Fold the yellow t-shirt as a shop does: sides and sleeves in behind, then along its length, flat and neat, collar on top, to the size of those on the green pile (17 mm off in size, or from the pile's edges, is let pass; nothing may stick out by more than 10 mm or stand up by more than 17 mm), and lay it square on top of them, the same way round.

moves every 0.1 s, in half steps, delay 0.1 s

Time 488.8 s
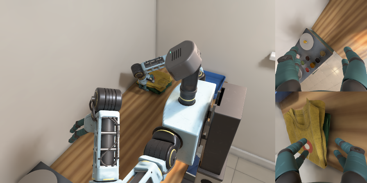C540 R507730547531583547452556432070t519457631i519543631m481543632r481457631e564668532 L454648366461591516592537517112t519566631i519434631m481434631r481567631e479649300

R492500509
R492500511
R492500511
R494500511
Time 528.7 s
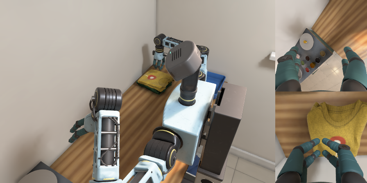C540 R528718582498600501446500416004t518490631i519510632m481510631r481490631e586665529 L454648366461591516592537517112t519566631i519434631m481434631r481567631e479649300

hold
hold
R500498498
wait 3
R500498490
R499498484
R497500473
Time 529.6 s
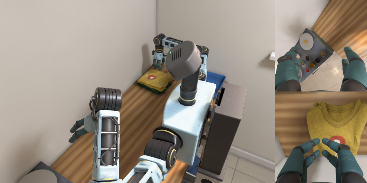C540 R528718581498600501446500416004t518490631i519510632m481510631r481490631e586665529 L454648366461591516592537517112t519566631i519434631m481434631r481567631e479649300

R496500467
R495502460
R494504456
R494508452
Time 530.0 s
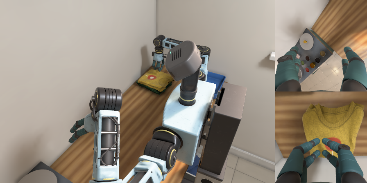C540 R527718576498600501446500416004t518490631i519510632m481510631r481490631e588665528 L454648366461591516592537517112t519566631i519434631m481434631r481567631e479649300

R493510448
R492510446
R491510448
R491512448
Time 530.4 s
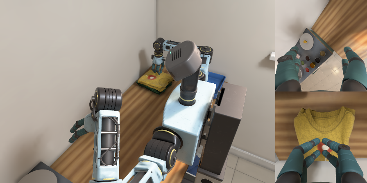C540 R526719568498600502446500416004t518490631i519510632m481510631r481490631e592665527 L454648366461591516592537517112t519566631i519434631m481434631r481567631e479649300

R491516450
R492518452
R492520456
R493520462
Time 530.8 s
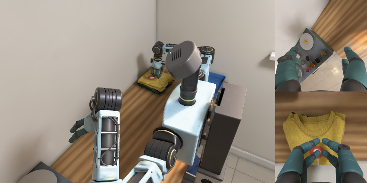C540 R524722560498600502445500416004t518490631i519510632m481510631r481490631e594664526 L454648366461591516592537517112t519566631i519434631m481434631r481567631e479649300

R494520466
R497518473
R498514477
hold
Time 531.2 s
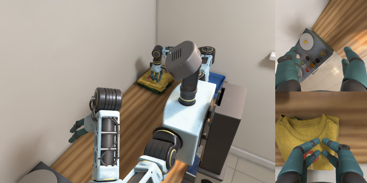C540 R523726554498600501446500416004t518490631i519510632m481510631r481490631e595664526 L454648366461591516592537517112t519566631i519434631m481434631r481567631e479649300

hold
R501500496
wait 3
R500502500
R500506500
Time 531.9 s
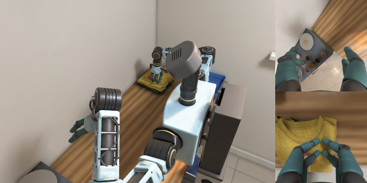C540 R522727552498600501446500416004t518490631i519510632m481510631r481490631e595664525 L454648366461591516592537517112t519566631i519434631m481434631r481567631e479649300

R500510500
R502512498
R502514498
R502514498
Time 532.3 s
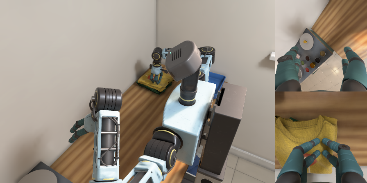C540 R522728552498600501446500416004t518490631i519510632m481510631r481490631e595665526 L454648366461591516592537517112t519566631i519434631m481434631r481567631e479649300

R500512498
R500508498
R500506498
R502504498
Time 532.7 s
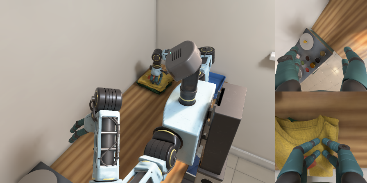C540 R522731552498600501446500416004t518490631i519510632m481510631r481490631e594665526 L454648366461591516592537517112t519566631i519434631m481434631r481567631e479649300

R502504498
R502504498
R502506498500500498500
hold
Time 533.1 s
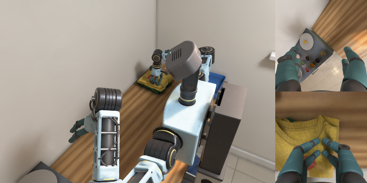C540 R522732552498600501446500416004t518490631i519510632m481510631r481490631e594665526 L454648366461591516592537517112t519566631i519434631m481434631r481567631e479649300

R502506500
R502506500i500500499
R502506498
R502508498r500499500
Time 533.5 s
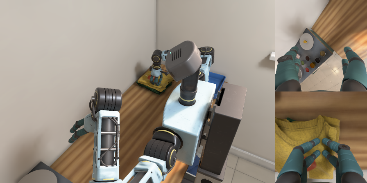C540 R522732552499600501446500416004t518490631i519510631m481510631r481490631e594665526 L454648366461591516592536517112t519566631i519434631m481434631r481567631e479649300

R502498500
Rm500500501
R502498500
Ri500500501
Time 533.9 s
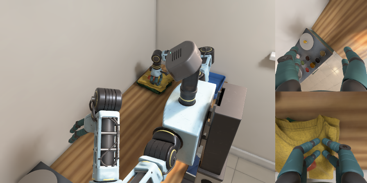C540 R522732552499600501446501416004t518490631i519510630m481510631r481490631e594665526 L454649366461591516592536517112t519566631i519434631m481434631r481567631e479649300

Rt501500499
hold
R500500498
R499500496i500501500m500500499
R497500493t500500501
R497500491
R497500491t499500501
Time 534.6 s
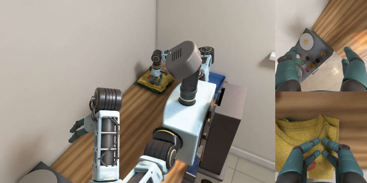C540 R522732552499600501446501416003t519490631i519509631m481509631r481490631e594665526 L454648366461591516592537517112t519566631i519434631m481434631r481567631e479649300

R496500489i500502501
R496500489m500501501
R496500491
R497500491t500501499i500502501m500502501
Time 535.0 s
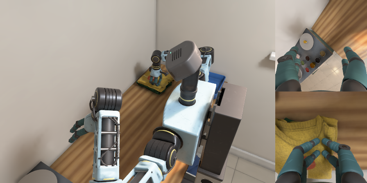C540 R521732551499600501446501416004t518489632i519509631m481509630r481489631e593665526 L454648366461591516592537517112t519566631i519434631m481434631r481567631e479649300

Rr500501500
Ri500502501m500502501
R500500498
Ri500502501m500502501
Rm500502501r500501499
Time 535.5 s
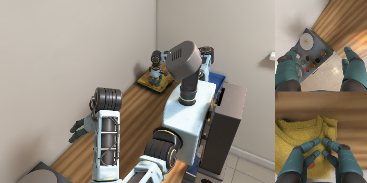C540 R521732550499600501446501416003t518490631i519510631m481510631r481490631e593665526 L454648366461591516592537517112t519566631i519434631m481434631r481567631e479649300

hold
Rm500502501
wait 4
Rt501500501r500500501
hold
R500494498i500502500m500502500
R500488498
R502480498
R502476498
R502472498500500502500t499500500i500499500m500500501
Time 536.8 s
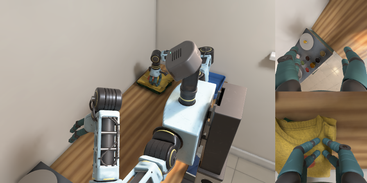C540 R521731550499600501446501416005t519490632i519511631m481511631r481490631e593665526 L454648366461591516592536517112t519566631i519434631m481434631r481567631e479649300

R502472500t499496500i500502500m500502500r500496500
R505470505498498502500
R510470510498496502500i500503500m500503500
R519470520495496503500t500496500i500505500m500505500r500495500
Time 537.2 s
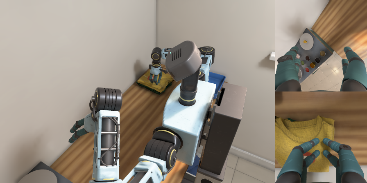C540 R521726550498600501446500416009t518487632i519512631m481512631r481488631e594664526 L454648366461591516592537517112t519566631i519434631m481434631r481567631e479649300

R526472527495496503500i500504500m500504500
R532474534495496503500t500494500i500506500m500506500r500493500
R536476539495496503500t500497500i500503500m500503500r500497500
R539480542495496503500t500493500i500507500m500507500r500493500
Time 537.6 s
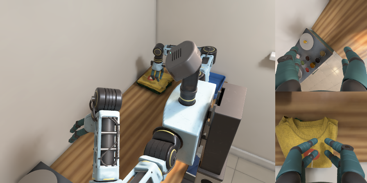C540 R524721554497600498448496415017t518483632i519517631m481517632r481483632e596664525 L454648366461591516592537517112t519566631i519434631m481434631r481567631e479649300

R539486542495496503500t500497500i500503500m500503500r500497500
R538490539495496505500t500492500i500508500m500508500r500492500
R536494537493498505500t500497500i500503500m500503500r500497500
R536498537493500507500t500492499i500509499m500508499r500492499
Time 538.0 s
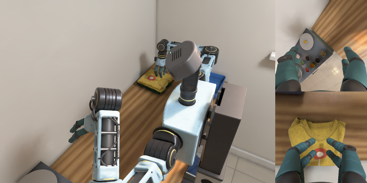C540 R531719561494600495450492414029t518477632i519522631m481522632r481478632e599663524 L454648366461591516592536517112t519566631i519434631m481434631r481567631e479649300

R536500537491500506500t500498499i500503499m500503499r500497499
R534500535493500507500t500492500i500509500m500509500r500491500
R533498532493500505500t500496500i500504500m500505500r500496500
R533498532493500505500t500491500i500509500m500509500r500491500
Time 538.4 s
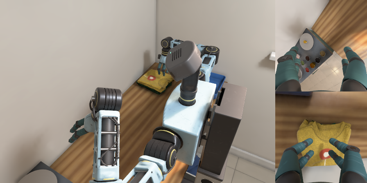C540 R536719568490599489451486414041t518471631i519529631m481529631r481471631e599663523 L454648366461591516592537517112t519566631i519434631m481434631r481567631e479649300

R531498532493500505500t500496500i500504500m500504500r500496500
R529498530493500505500t500492500i500509500m500508500r500491500
R528498527495500505500t500496500i500505500m500505500r500495500
R526498525495500503500t500492500i500509500m500509500r500491500
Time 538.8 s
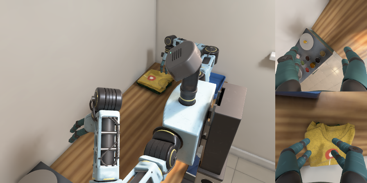C540 R542719573487598484451480415056t518463631i519536631m481536631r481464631e598663524 L454648366461591516592537517112t519566631i519434631m481434631r481567631e479649300

R525500521495500503500t500496500i500505500m500505500r500495500
R519500518t500492500i500508500m500508500r500492500
R516498513498500502500
R511498508
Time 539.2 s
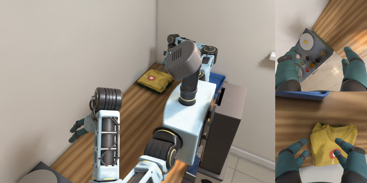C540 R546719577485597481452476415071t518456631i519544631m481543631r481457631e597663524 L454648366461591516592537517112t519566631i519434631m481434631r481567631e479649300

hold
hold
hold
hold
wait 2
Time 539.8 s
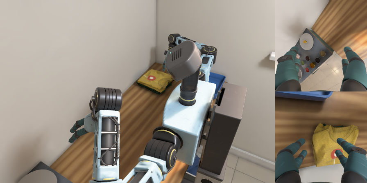C540 R547719579485597481452476416079t518452631i519548631m481547631r481453631e596664525 L454648366461591516592537517112t519566631i519434631m481434631r481567631e479649300

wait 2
R500500502498500502500t500495500i500506500m500506500r500494500
R499506506495500503500
R498510510493502505500i500505500
R498516512491502506500
R498518512488504508500
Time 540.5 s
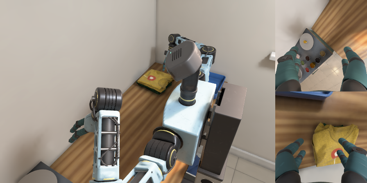C540 R546720580483596479452473416089t518447631i519552631m481552631r481448631e595664526 L454648366461591516592537517112t519566631i519434631m481434631r481567631e479649300

R498522510486504508500
R497522508486504508500
R495524507486504508500
R495522505488504508500
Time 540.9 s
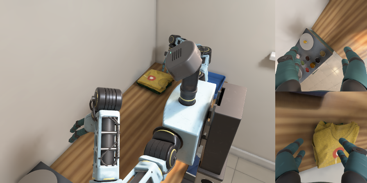C540 R546723582479593471452465420090t518447631i519553631m481553631r481447631e589666528 L454648366461591516592537517112t519566631i519434631m481434631r481567631e479649300

R496522501491502506500
R497520495
R494520491
R492518486
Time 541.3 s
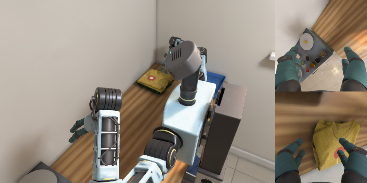C540 R545727582475591466452458423090t518447631i519553631m481553631r481447631e584668529 L454648366461591516592537517112t519566631i519434631m481434631r481567631e479649300

R493516484
R493512484
R494508487
R496504489
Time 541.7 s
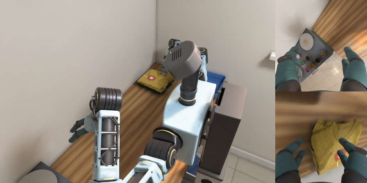C540 R543731580474591466452458423090t518447631i519553631m481553631r481447631e586668529 L454648366461591516592537517112t519566631i519434631m481434631r481567631e479649300

hold
hold
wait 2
R501498496
R499498494
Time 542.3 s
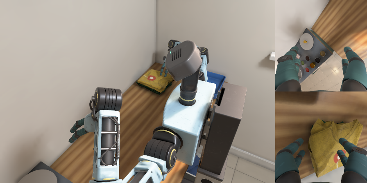C540 R542731579475591466452458423090t518447631i519553631m481553631r481447631e587667529 L454648366461591516592537517112t519566631i519434631m481434631r481567631e479649300

R497498493
R496498491
R496498491500502502500
R496498489
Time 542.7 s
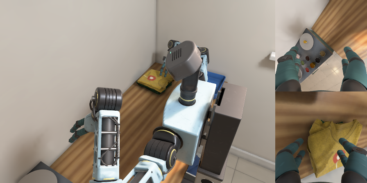C540 R542731578474591466452458423090t518447631i519553631m481553631r481447631e587667529 L454648366461591516592537517112t519566631i519434631m481434631r481567631e479649300

R496498489
R494498489500500500500
R496498491
R496496491
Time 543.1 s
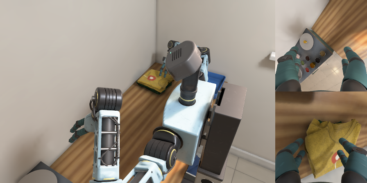C540 R541731577474590466452457423090t518447631i519553631m481553631r481447631e589667528 L454648366461591516592537517112t519566631i519434631m481434631r481567631e479649300

R496496491
R496494489
R494492489
R496490489
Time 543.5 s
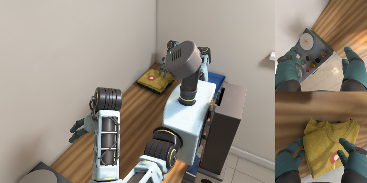C540 R540731575474590466452457423090t518447631i519553631m481553631r481447631e590667528 L454648366461591516592537517112t519566631i519434631m481434631r481567631e479649300

R496490491
R496492491
R496492491
R496494489
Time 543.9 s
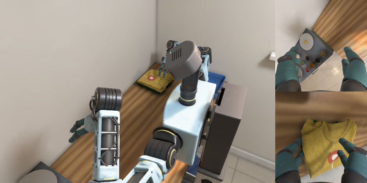C540 R539730574474590466452457423090t518447631i519553631m481553631r481447631e591666527 L454648366461591516592537517112t519566631i519434631m481434631r481567631e479649300

R494494489
R494496489
R494496491
R496496491
